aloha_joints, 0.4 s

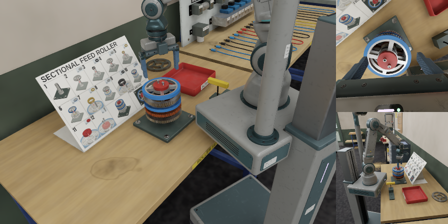R joints -36 9 10 127 -2 45 54, 318 260 219, 0 -1 -100, -12 -99 1, 110. Torso joints 564. Base. Camera -476 663 682, 71 -37 -59, -51 -86 -7
[-0.625, 0.152, 0.179, 2.210, -0.039, 0.788, 0.949, 1.00, 0.564, 0.000, 0.000, 0.000]

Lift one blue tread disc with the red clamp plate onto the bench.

[-0.625, 0.163, 0.257, 2.240, -0.058, 0.749, 0.596, 0.67, 0.564, 0.000, 0.000, 0.000]
